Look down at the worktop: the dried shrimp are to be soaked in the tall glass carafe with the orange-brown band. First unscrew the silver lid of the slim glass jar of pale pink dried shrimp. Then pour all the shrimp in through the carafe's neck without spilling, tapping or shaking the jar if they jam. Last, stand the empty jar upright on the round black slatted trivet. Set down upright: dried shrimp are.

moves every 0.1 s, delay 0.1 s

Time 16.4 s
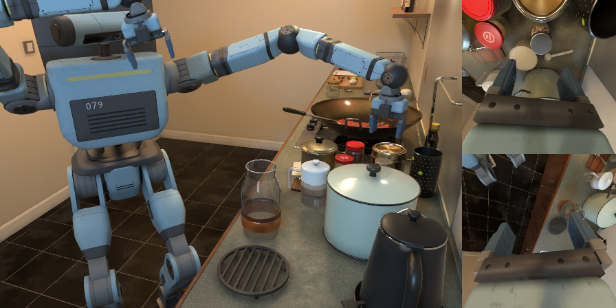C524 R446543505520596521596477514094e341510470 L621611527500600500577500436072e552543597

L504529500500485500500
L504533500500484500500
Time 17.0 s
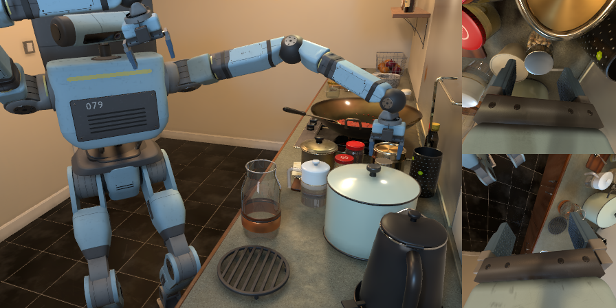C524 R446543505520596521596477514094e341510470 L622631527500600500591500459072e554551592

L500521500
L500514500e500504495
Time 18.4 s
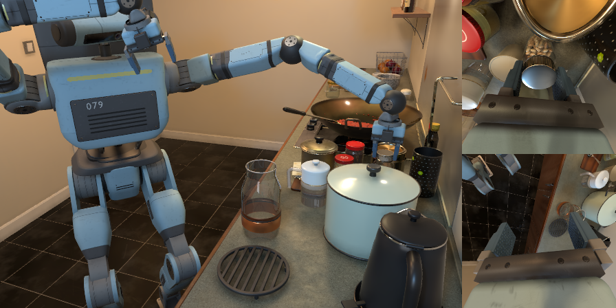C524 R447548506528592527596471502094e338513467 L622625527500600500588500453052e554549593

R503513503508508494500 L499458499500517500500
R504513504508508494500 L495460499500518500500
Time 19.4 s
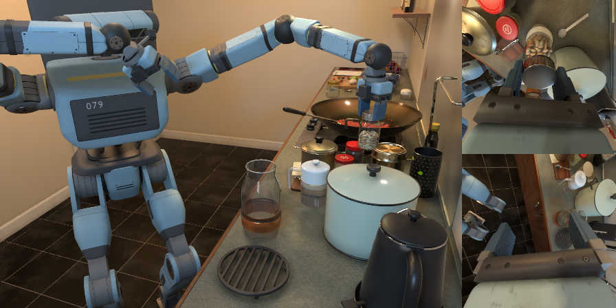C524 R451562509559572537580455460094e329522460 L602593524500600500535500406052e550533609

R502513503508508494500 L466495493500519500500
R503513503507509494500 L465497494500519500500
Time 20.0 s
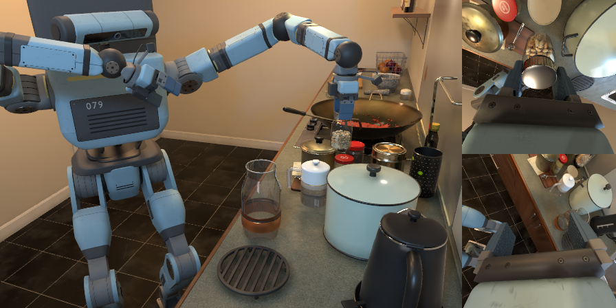C524 R453571511575556535564454438094e328520461 L579591520500600500492500400052e549532615

R502512503508509494500 L465497494500518500500
R502512504508508494500 L466497494500518501500e497494501
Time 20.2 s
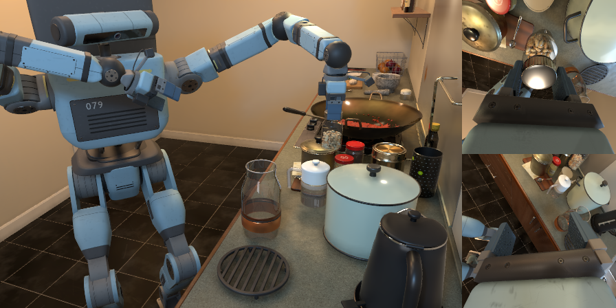C524 R454574511580550533557456431094e329514465 L571591519501600500478500403052e549532616

R503513503508508495500 L466497494500519501500
R503513501507509495500 L465497493500519500500
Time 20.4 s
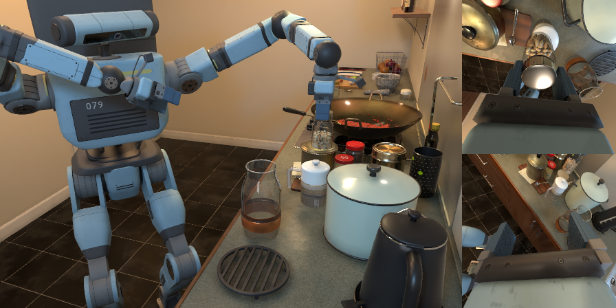C524 R455577512584545531551458425094e333507471 L563590518500600500463500407052e548530616

R503513501507509494500 L465497493500519500500
R503512502508509494500 L465497494500519500500
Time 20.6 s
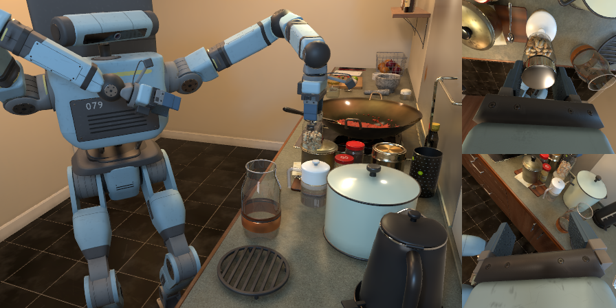C524 R456581513589538527541461418094e339500478 L553590517500600500447500415052e548529616

R502512501508509495500 L465498494500518500500
R502513500507509495500 L465497493500518501500
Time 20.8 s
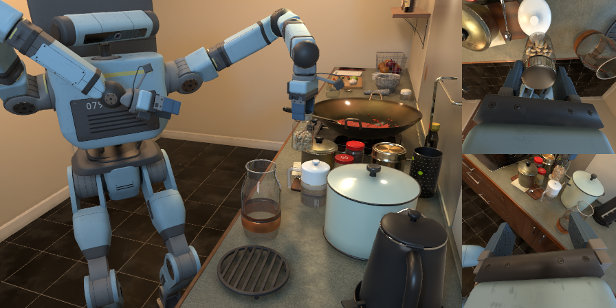C524 R456582513591534524536464414094e344498482 L547589516501600500438500422052e547528615

R502513501507508494500 L466497493500519501500
R503513502508508494500 L466497493500519500500
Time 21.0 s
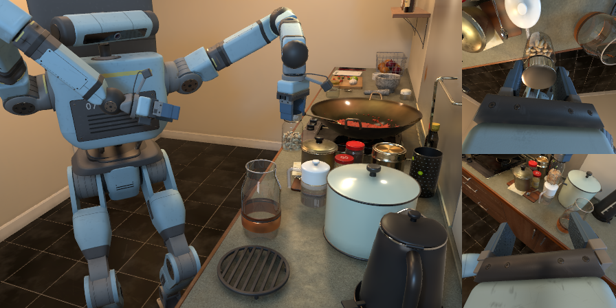C524 R456585513594528519528467410094e349499482 L540589514500600500427500432052e547527613

R502513501508509494500 L465498493500518500500
R503513501508509494500 L465497493500519500500
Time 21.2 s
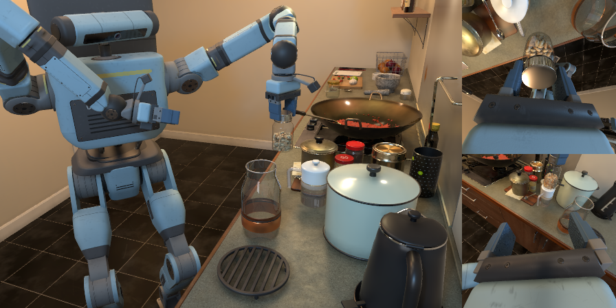C524 R457588513596522514521471406094e353501482 L532589513500600500418500443052e546525611

R505512501508509495500 L465497494500519500500
R508512501508508495500 L466497494500518500500
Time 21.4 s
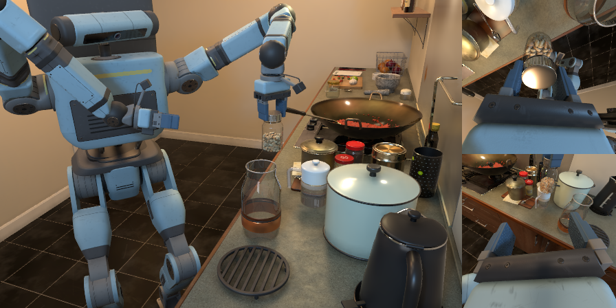C524 R458591513598517509513477404094e358505480 L524588512501600500410501456052e545524608

R512511500508508494500 L466497494500519501500
R516510498508509494500 L465497493500519501500
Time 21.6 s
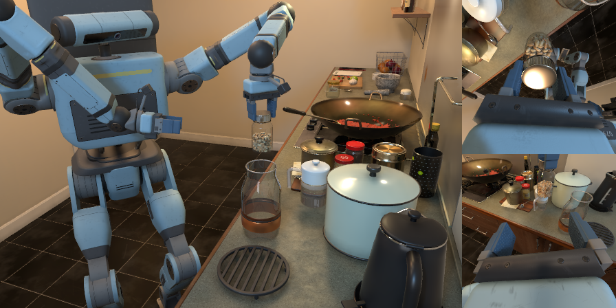C524 R461594513599512504506482402094e362509478 L516587511500600500405500470052e544522605

R520509497508509494500e525521497 L465497493500518500500
R525508497507509494500 L465497494500518500500
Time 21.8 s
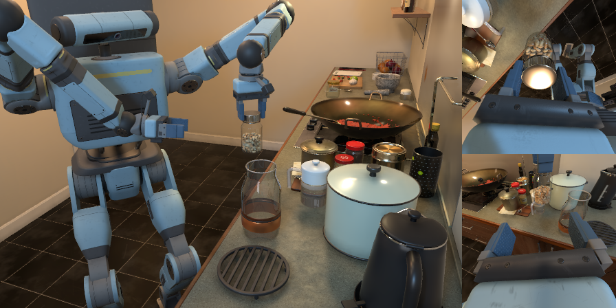C524 R467596512600506496496489401094e368514477 L506587509500600500401500487052e542520601

R529507496507508494500 L466498494500519500500
R529506496507507495500e518528493 L472498495500516500500
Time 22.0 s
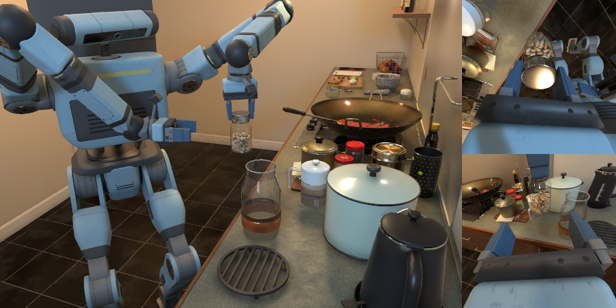C524 R472597511600503491491494401094e373520476 L500587509501600500400501499052e541518597

R526505496506506496500e512531488 L479498495500511501500
R516503497504504498500e506524489 L488498497500506501500
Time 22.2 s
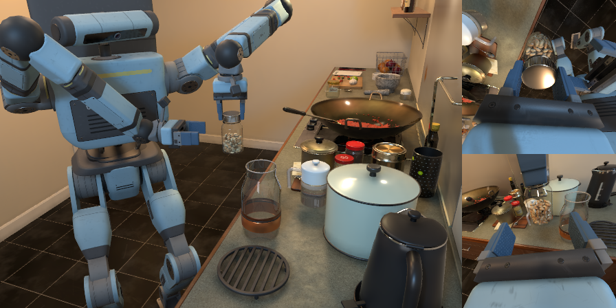C524 R478599510599501486486499401094e376527474 L495586508500600500400500508052e540517594

R506500499 L496499500
L499499501
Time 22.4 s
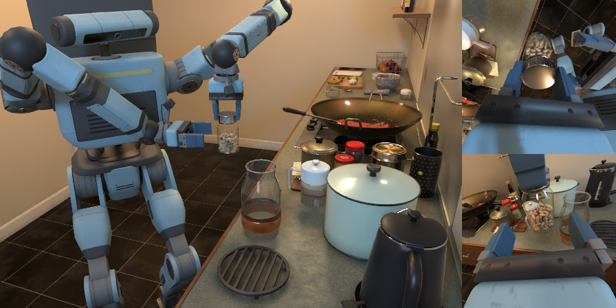C524 R479599509599500485485500401094e377529473 L494586507500600500400500510052e540517594

hold
hold
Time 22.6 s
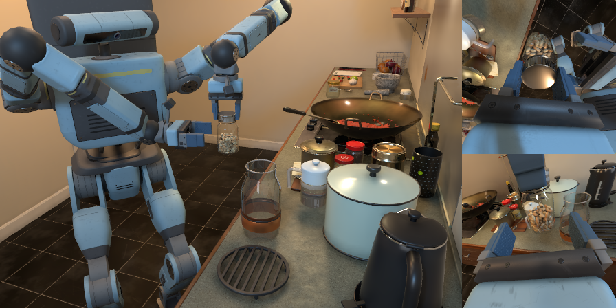C524 R479599510599500485485500401094e377529473 L494586508500600500400500509052e540517594

hold
R511500499
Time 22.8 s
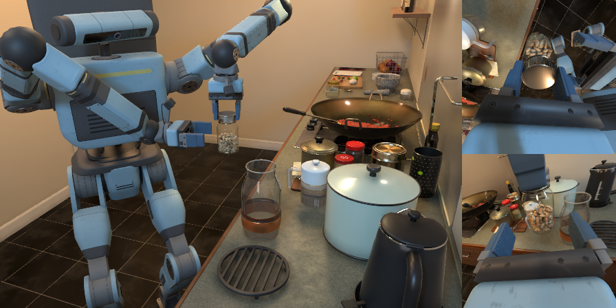C524 R480599509599500485485500401094e377529473 L494586507500600500400500509052e540517594

R523500498e507515497
R531500497e508523494
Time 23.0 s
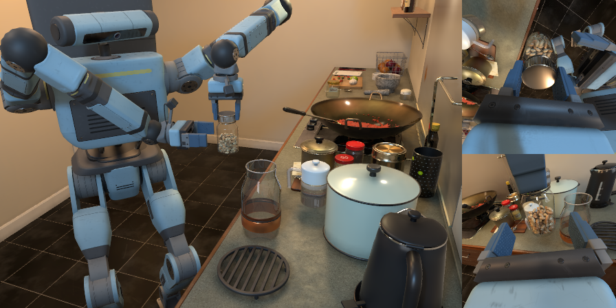C524 R485599509599500485485500401094e378532472 L494586508500600500400500509052e540517594

R533500495e511520499
R530500496e510519499
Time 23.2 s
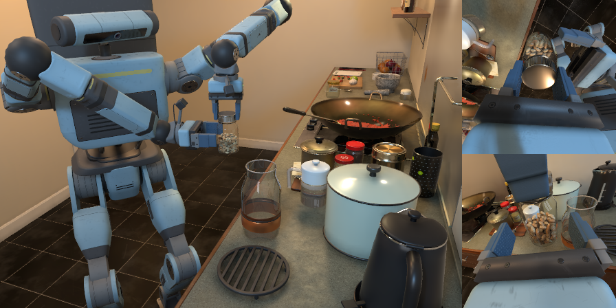C524 R492599508599500485485500401094e381536472 L494586507500600500400500509052e540517594

R524500498e507521496
R513499499e503514496
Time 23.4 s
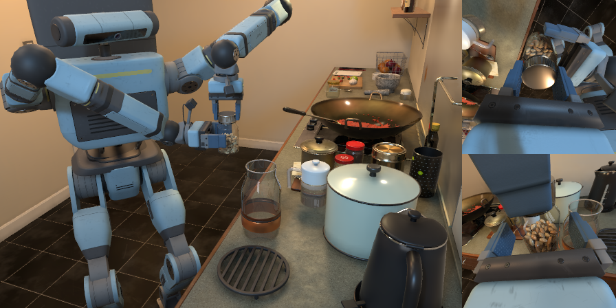C524 R498599507599500485485500401094e382541471 L494586507500600500400500509052e539517594

hold
hold
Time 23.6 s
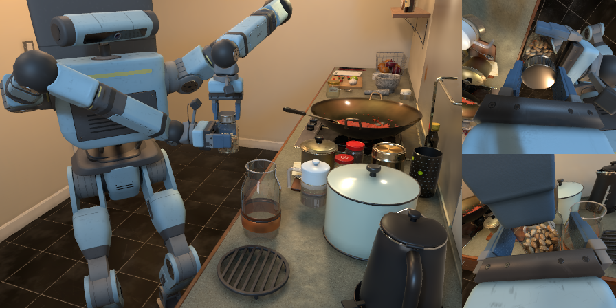C524 R499599507599500485485500401094e382542470 L494586507500600500400500509052e540517594

R500500501500500499460
R500500500500500499460
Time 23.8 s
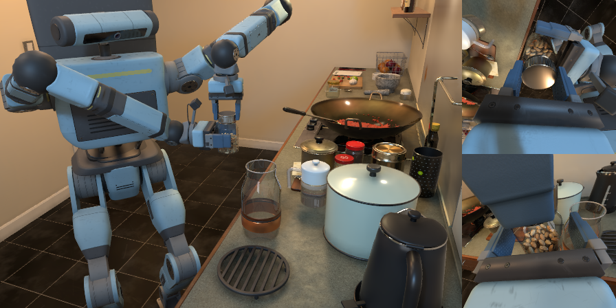C524 R499599507599500485485500401090e382543470 L494586508500600500400500509052e540517594

R500500500500500500460
R500500500500500500460
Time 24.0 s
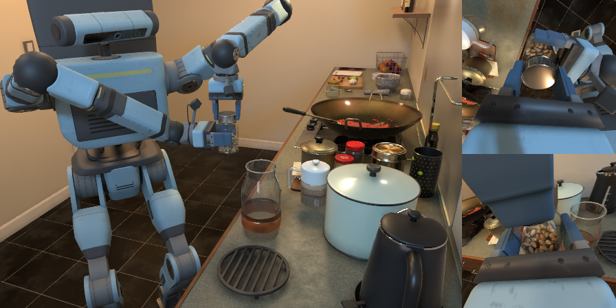C524 R499599507599500485485500401063e382543470 L494586508500600500400500509052e540517594

R500500501500500500490
R500500501500500500490
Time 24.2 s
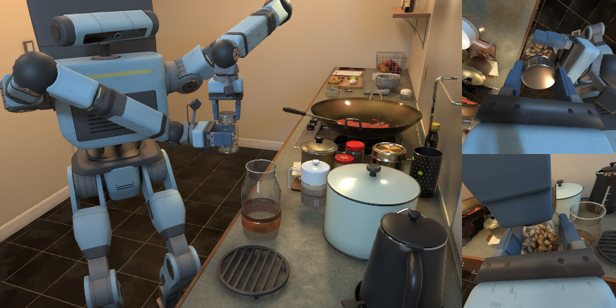C524 R499599507599499485485500401063e382543470 L494586508500600500400500509052e540517594

R500500501500500500490 L500499500499499500500
L500499499499489500500
L500499499500476500500
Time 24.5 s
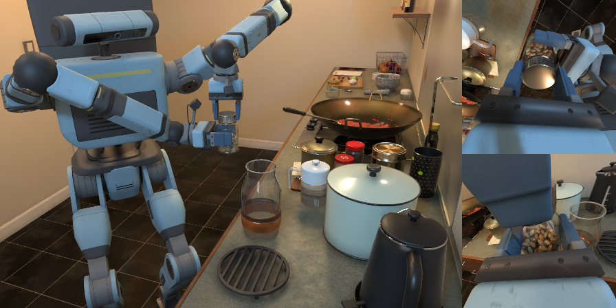C524 R499599507599499487487500401062e382543470 L494586508500600500400500504052e539516594

L499499499500460500500
L500499499499448500500e494491501
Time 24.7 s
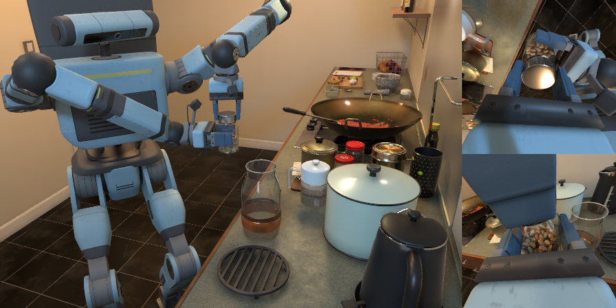C524 R499599507599500488488501401062e382543470 L494586508500600501401500487052e538514594

L500498500499444500500e496495501
L501499500500446500500e499499501
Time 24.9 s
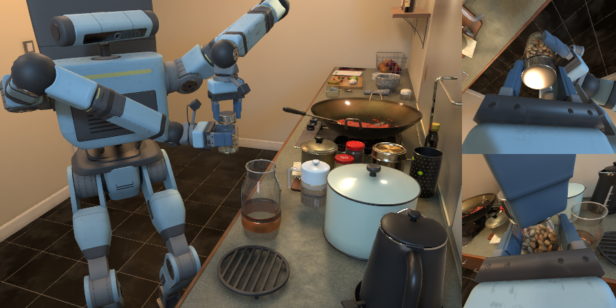C524 R499599507599500486486500401062e382543470 L494586507500600500415500448052e537513594

L500499500500448500500e499499500
L500498499500447499500e500499500
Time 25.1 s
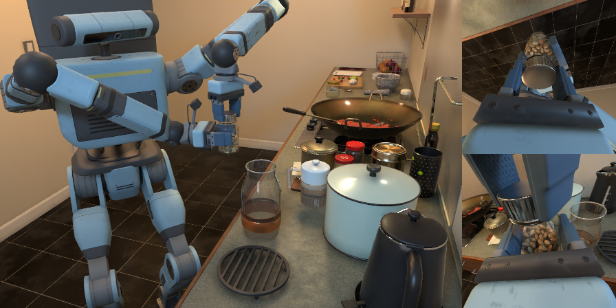C524 R499599507599500485485500401062e382543470 L494586508500600500443500418052e537513594

L500498500500447499500e499499500
L500499500500448500500e502503501
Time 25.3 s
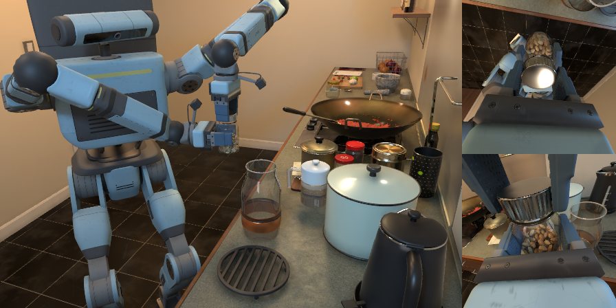C524 R499599507599499485485501401062e382543470 L494586507500600500480500402052e537512594

L501498500500448500500e499499501
L501498500500447500500e500500501
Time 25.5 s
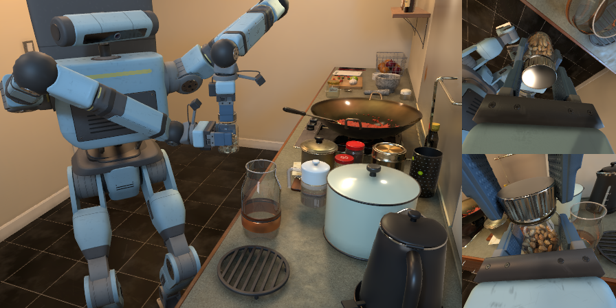C524 R499599507599500485485500401062e382543470 L494586507500600500530500405052e537513594

L500498500500447500500e498497500
L500498500500448500500e500499500
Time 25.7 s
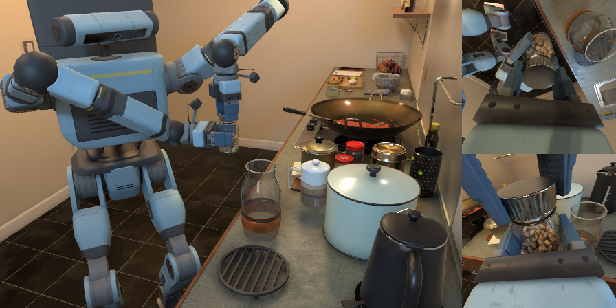C524 R499599507599500485485500401062e382543470 L494586507500600500558500418052e536512594

L500498501500448500500e498498500
L500499501500448500500e500500501
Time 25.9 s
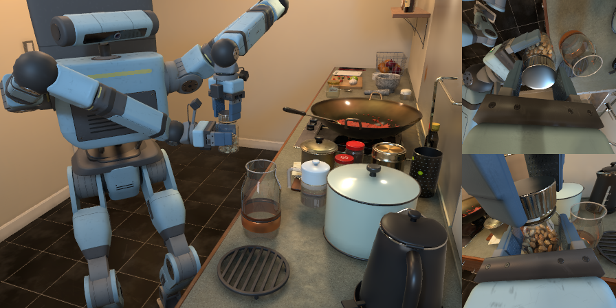C524 R499599507599500485485500401062e383543470 L494586507500600500585500447052e536512594

L500498501500447500500e500501500
L500498500500447500500e501502500
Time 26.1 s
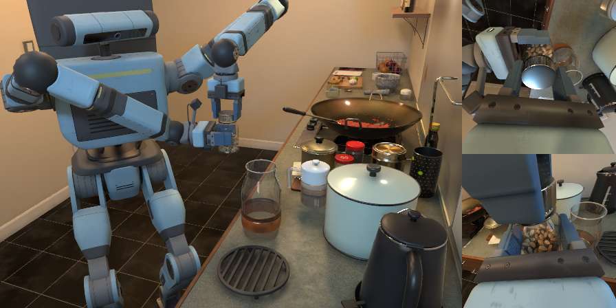C524 R499599507599499485485500401062e383543470 L494586507500600500599500485052e537512594

L500498500500448500500e499499500
R500500499 L500498501500448501500e499499501
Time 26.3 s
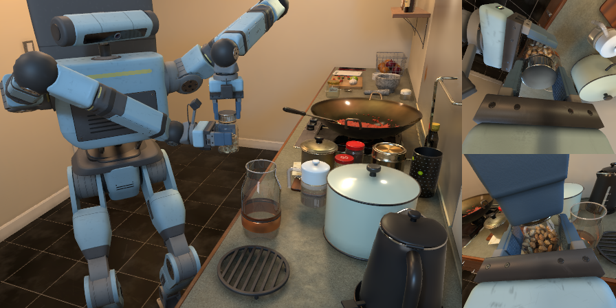C524 R499599507599499485485500401062e382543470 L494586507500600500597500526052e536512594

L499498501500447501500e498498501
L499498501500448500500e500500500
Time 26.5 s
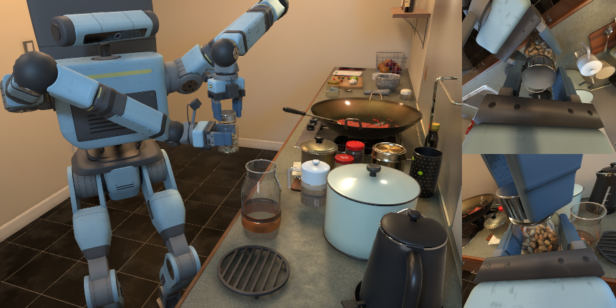C524 R499599507599500485485500401062e382543470 L494586507500600500578500562052e536512594

L499498500500448500500e502503500
L500498500500447501500e500501501
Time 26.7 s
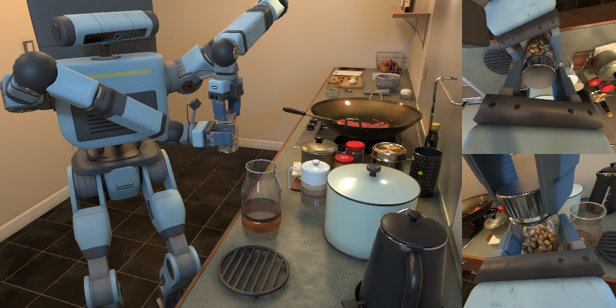C524 R498598507599499485485500401062e382543470 L494585507501600500548500588052e536512594

L500498500500447501500e500500501
L499498500500448500500e500498501
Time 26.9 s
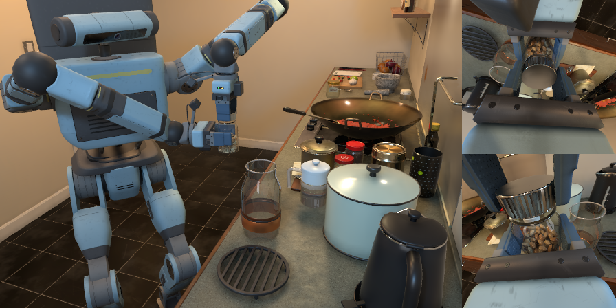C524 R499599507599500485485500401062e382543470 L494585507500600500498500600052e536512594

L499499501500448500500
L499499500500451500500
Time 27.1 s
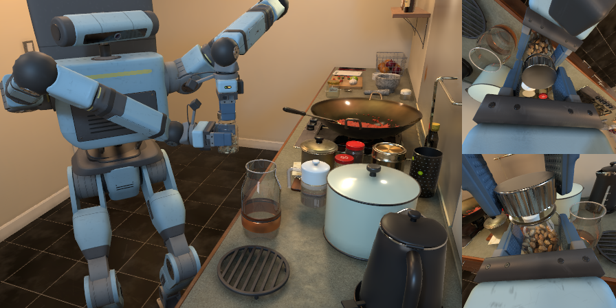C524 R499599507599499485485500401062e382543470 L494585507500600500469500595052e535510594

L499497500500470500500
L499496500e499498502
